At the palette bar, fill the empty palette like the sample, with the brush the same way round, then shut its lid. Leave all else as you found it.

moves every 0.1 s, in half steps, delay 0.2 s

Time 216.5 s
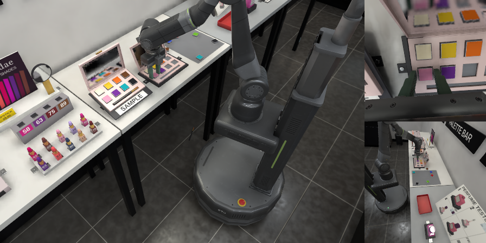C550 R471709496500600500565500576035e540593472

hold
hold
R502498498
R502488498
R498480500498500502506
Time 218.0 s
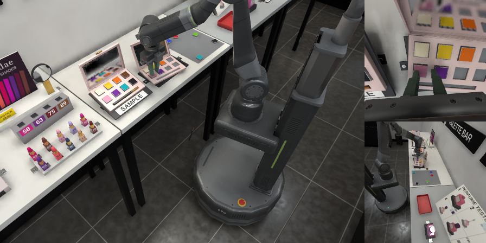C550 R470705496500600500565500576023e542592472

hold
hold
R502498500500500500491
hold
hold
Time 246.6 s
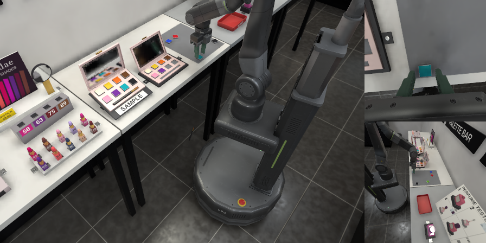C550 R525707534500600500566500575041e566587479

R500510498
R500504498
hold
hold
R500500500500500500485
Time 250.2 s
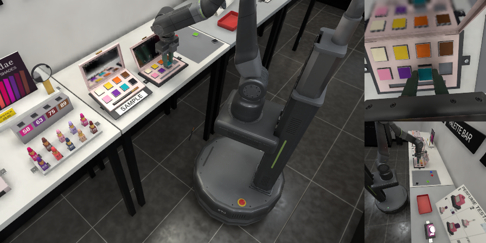C550 R486706513500600500566500575028e549590477

hold
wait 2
R502498500
R502496500
hold
hold
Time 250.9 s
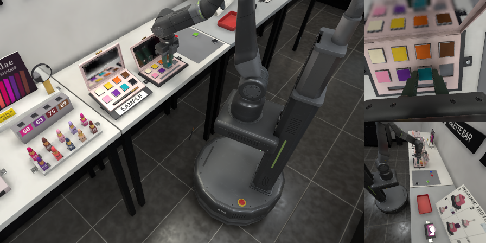C550 R486707514500600500566500575028e548591478

hold
R502500500
hold
R500500500
R500500500
hold
R502500498
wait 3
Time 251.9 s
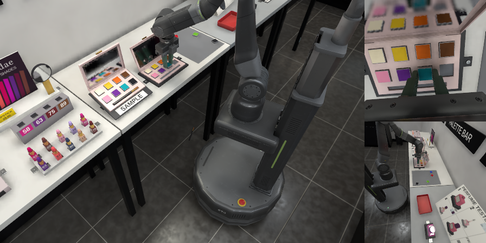C550 R486707513500600500566500575028e548591478

R502498500
R504498497
R502498500
R500500500
hold
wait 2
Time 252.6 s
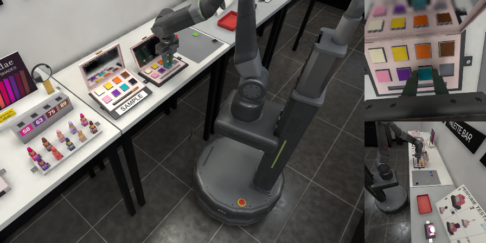C550 R486707513500600500566500575028e548591478

R502498502
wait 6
R502502500
R502504500
R502504500
hold
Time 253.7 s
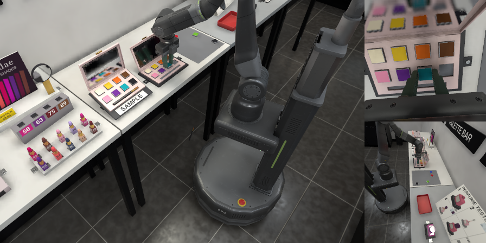C550 R486708514500600500566500575028e548591478

hold
hold
R502500500500500500507
hold
hold
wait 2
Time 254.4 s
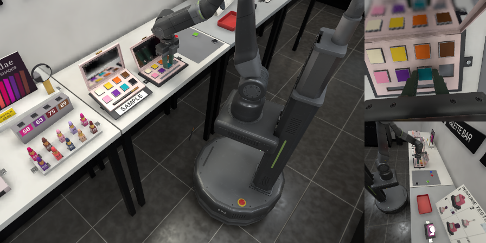C550 R486708514500600500566500575035e548591478

hold
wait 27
R500506500
R500514500
R502512500
hold
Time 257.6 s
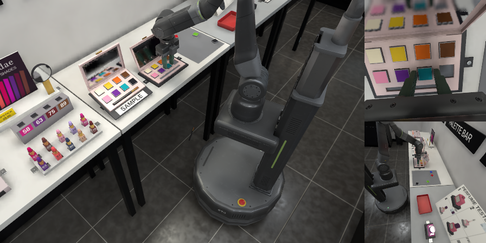C550 R486709514500600500566500575035e547591478

hold
hold
hold
hold
hold
hold
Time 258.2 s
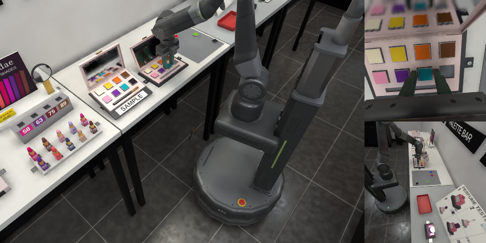C550 R486709514500600500566500575035e547591478

hold
hold
hold
hold
hold
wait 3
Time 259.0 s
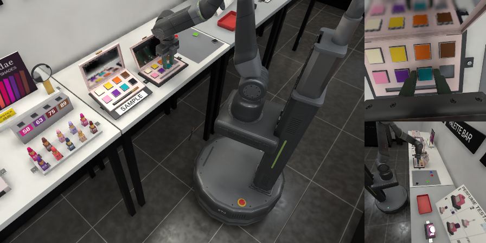C550 R486709514500600500566500575035e547591478

hold
hold
hold
hold
hold
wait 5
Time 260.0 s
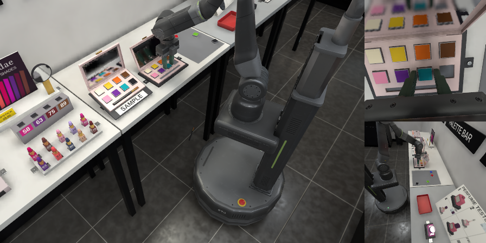C550 R486709514500600500566500575035e547591478

hold
hold
hold
hold
hold
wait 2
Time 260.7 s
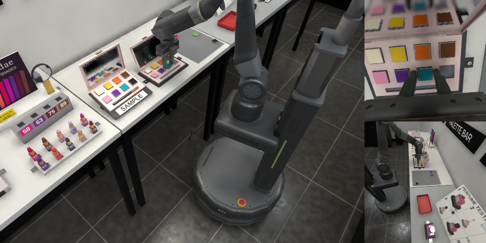C550 R486709514500600500566500575035e547591478

hold
hold
hold
hold
hold
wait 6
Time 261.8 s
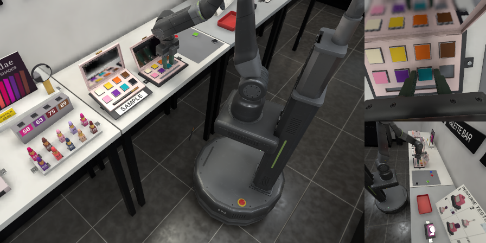C550 R486709514500600500566500575035e547591478

hold
hold
hold
hold
hold
hold
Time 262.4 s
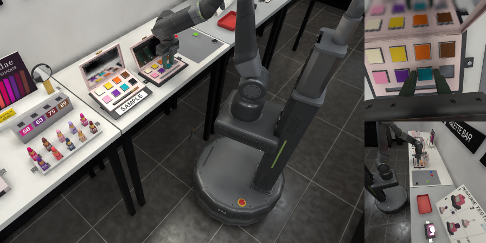C550 R486709514500600500566500575035e547591478

hold
hold
hold
hold
hold
hold
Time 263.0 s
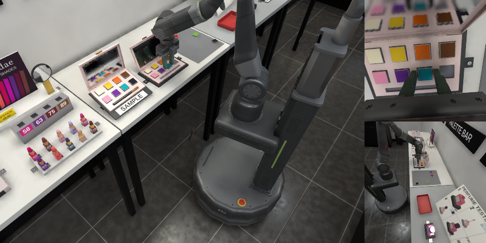C550 R486709514500600500566500575035e547591478

hold
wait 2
R500504498
R500498498
hold
R500498500
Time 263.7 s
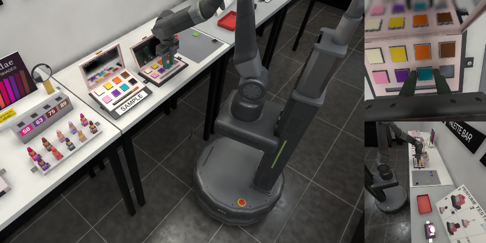C550 R486709514500600500566500575035e547591478

R502498500500500500489
R502498500
hold
hold
hold
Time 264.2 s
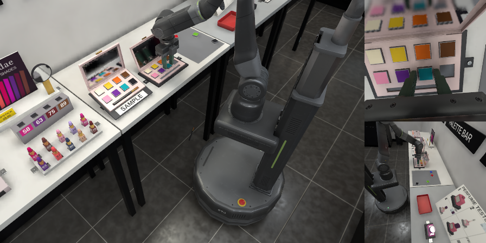C550 R486708513500600500566500575028e547591478

hold
hold
R500500500498500500506
hold
R502498502502500500500
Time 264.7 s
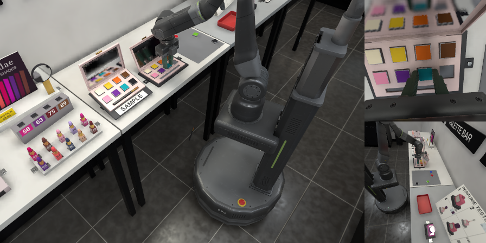C550 R485709514500600501565500576029e547591478

R502498500500500500500
hold
R500498500500500500500
R500500500500500502500
R502500498498500500500
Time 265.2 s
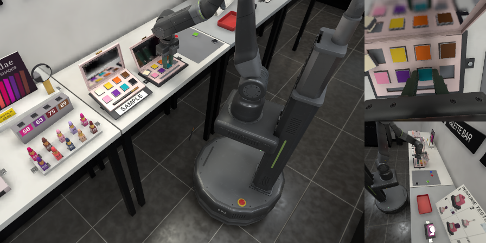C550 R486708514499600499566501575029e548591478

hold
hold
hold
R502498498498502502505
R502498500500500500500
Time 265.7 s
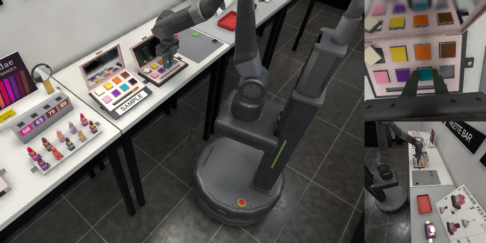C550 R485709514499600500565501576029e548591478

hold
hold
R502500500
hold
R504500499502502498510
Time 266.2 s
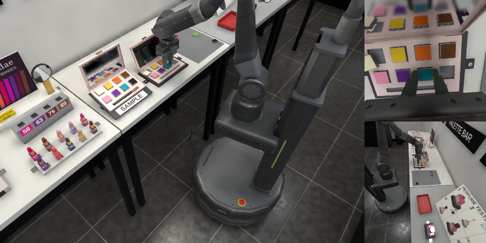C550 R485708514499600499565502576029e548591478

R502498500501500496507
R504496497
hold
R502498502504500497500
hold
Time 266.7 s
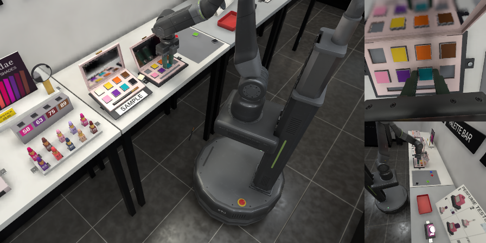C550 R485708514498600498565503576035e548591478

hold
R502498500
hold
hold
hold
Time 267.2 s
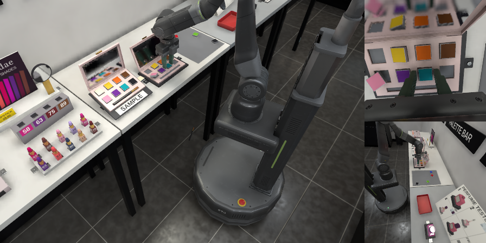C550 R485708514499600500566501576035e548591478

hold
hold
hold
hold
hold
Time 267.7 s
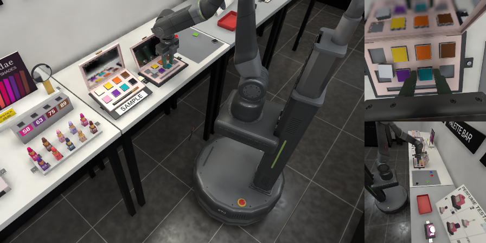C550 R485708514499600500565501576035e548591478

hold
hold
hold
hold
hold
hold
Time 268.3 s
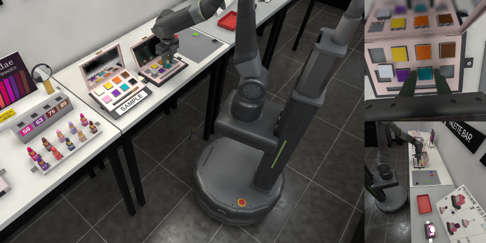C550 R485708514499600500565501576035e548591478

hold
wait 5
R502508498500500498500
R502516498
R502512500500502498500
R502510500
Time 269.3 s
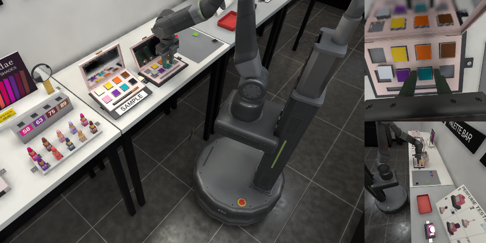C550 R486709514500600500565500576035e547591478

hold
R502510500500500500500
hold
hold
hold
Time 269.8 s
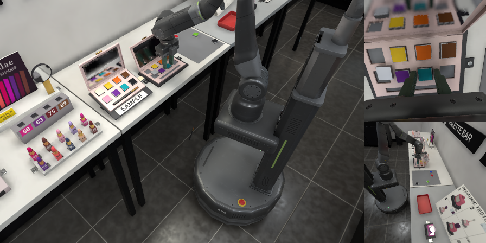C550 R486709514500600500566500575035e547591478

hold
hold
hold
hold
hold
hold
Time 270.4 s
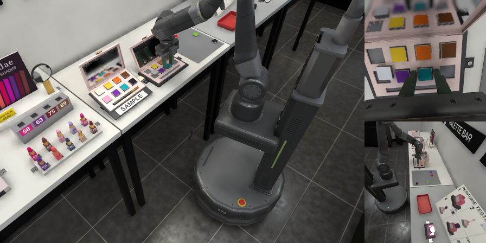C550 R486709514500600500566500575035e547591478

hold
hold
hold
hold
hold
hold
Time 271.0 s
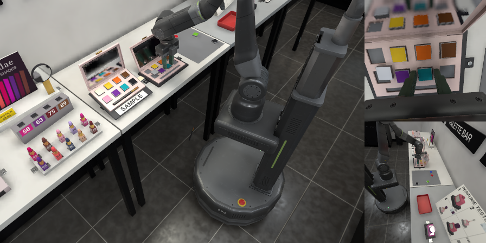C550 R486709514500600500566500575035e547591478

hold
hold
hold
hold
hold
hold
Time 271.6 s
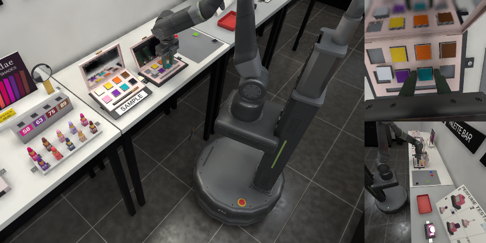C550 R486709514500600500566500575035e547591478

hold
hold
hold
hold
hold
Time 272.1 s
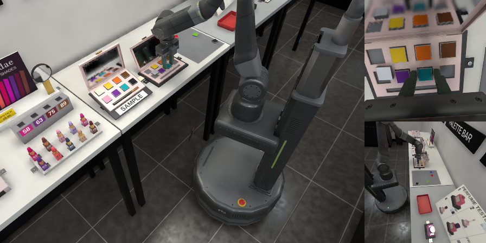C550 R486709514500600500566500575035e547591478

hold
hold
hold
hold
hold
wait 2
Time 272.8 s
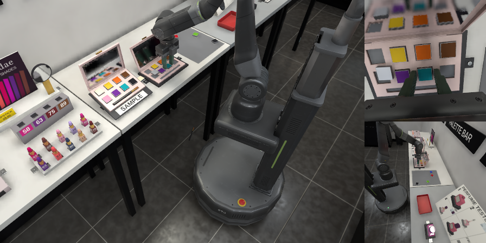C550 R486709514500600500566500575035e547591478

hold
hold
hold
hold
hold
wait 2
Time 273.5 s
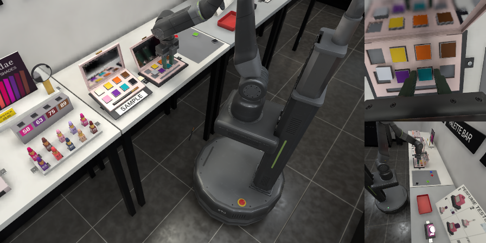C550 R486709514500600500566500575035e547591478

hold
hold
hold
hold
hold
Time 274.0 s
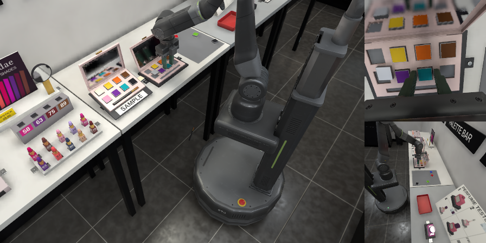C550 R486709514500600500566500575035e547591478

hold
hold
hold
hold
hold
hold
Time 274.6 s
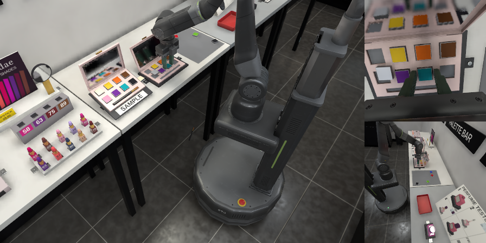C550 R486709514500600500566500575035e547591478

hold
hold
hold
hold
hold
hold
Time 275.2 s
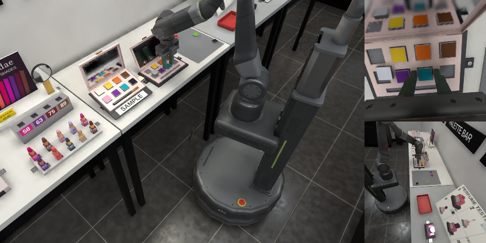C550 R486709514500600500566500575035e547591478

hold
hold
hold
hold
hold
hold
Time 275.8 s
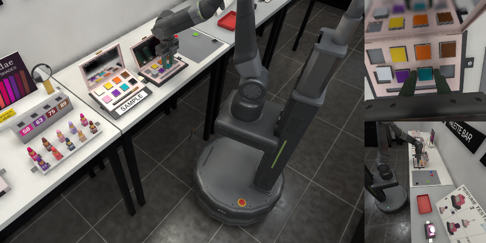C550 R486709514500600500566500575035e547591478

hold
hold
hold
hold
hold
hold
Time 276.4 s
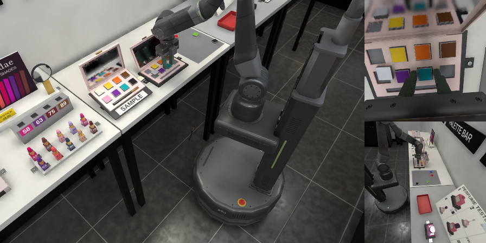C550 R486709514500600500566500575035e547591478

hold
hold
hold
hold
hold
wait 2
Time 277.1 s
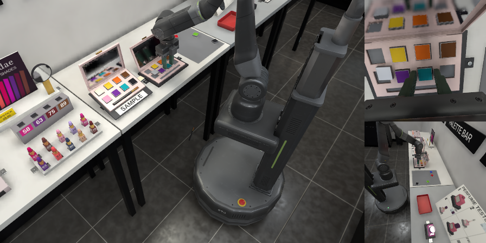C550 R486709514500600500566500575035e547591478

hold
hold
hold
hold
hold
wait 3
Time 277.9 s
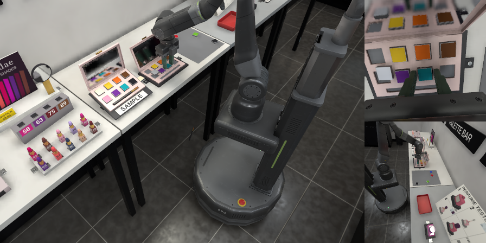C550 R486709514500600500566500575035e547591478

hold
hold
hold
hold
hold
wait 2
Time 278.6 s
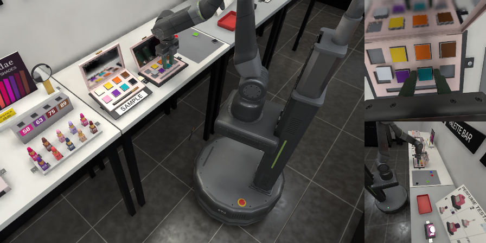C550 R486709514500600500566500575035e547591478

hold
hold
hold
hold
hold
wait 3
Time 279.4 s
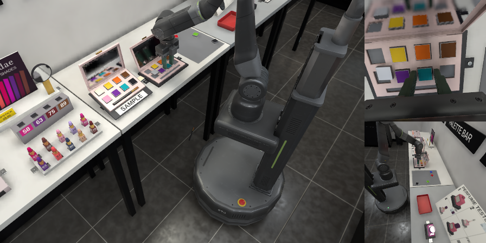C550 R486709514500600500566500575035e547591478

hold
hold
hold
hold
hold
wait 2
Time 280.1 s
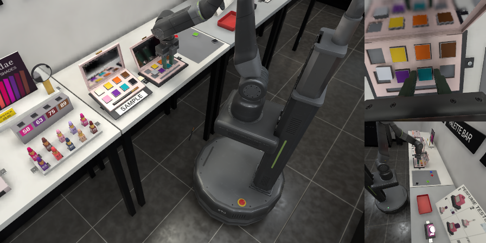C550 R486709514500600500566500575035e547591478

hold
hold
hold
hold
hold
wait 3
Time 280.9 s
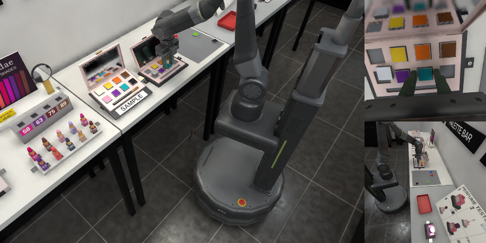C550 R486709514500600500566500575035e547591478

hold
hold
hold
hold
hold
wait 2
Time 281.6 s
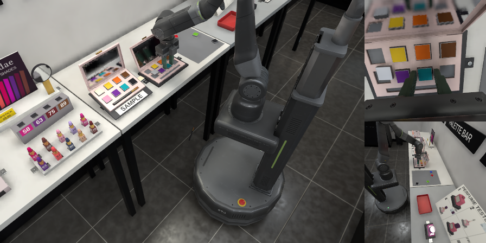C550 R486709514500600500566500575035e547591478

hold
hold
hold
hold
hold
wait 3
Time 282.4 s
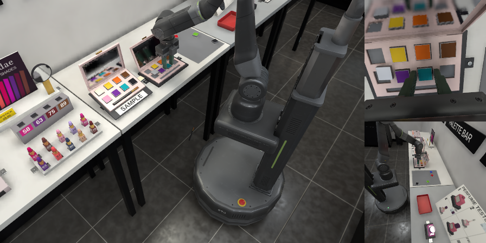C550 R486709514500600500566500575035e547591478

hold
hold
hold
hold
hold
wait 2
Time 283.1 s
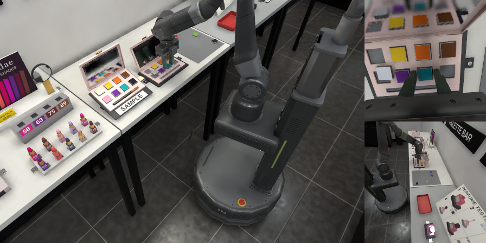C550 R486709514500600500566500575035e547591478

hold
hold
hold
hold
hold
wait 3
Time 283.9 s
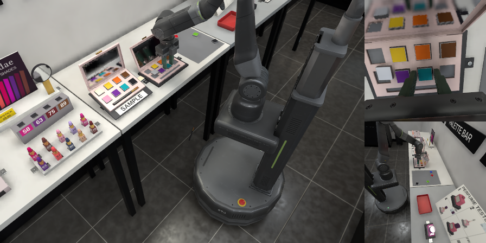C550 R486709514500600500566500575035e547591478

hold
hold
hold
hold
hold
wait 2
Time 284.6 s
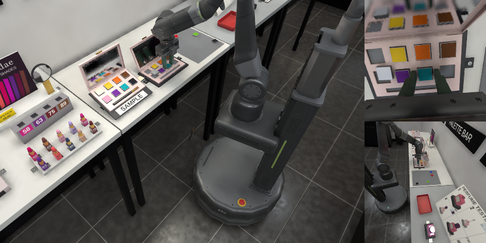C550 R486709514500600500566500575035e547591478

hold
hold
hold
hold
hold
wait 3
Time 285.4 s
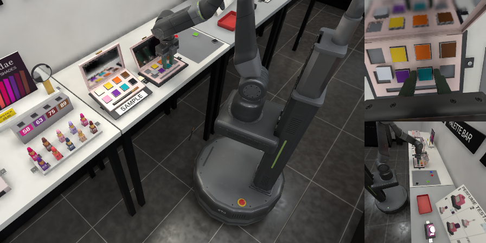C550 R486709514500600500566500575035e547591478

hold
hold
hold
hold
hold
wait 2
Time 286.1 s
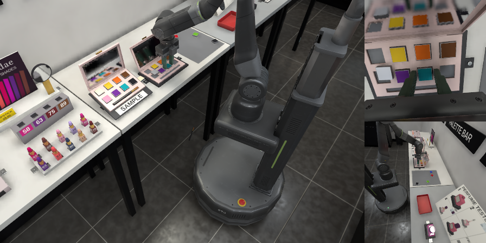C550 R486709514500600500566500575035e547591478

hold
hold
hold
hold
hold
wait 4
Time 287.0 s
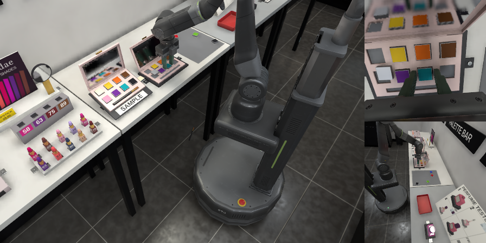C550 R486709514500600500566500575035e547591478

hold
hold
hold
hold
hold
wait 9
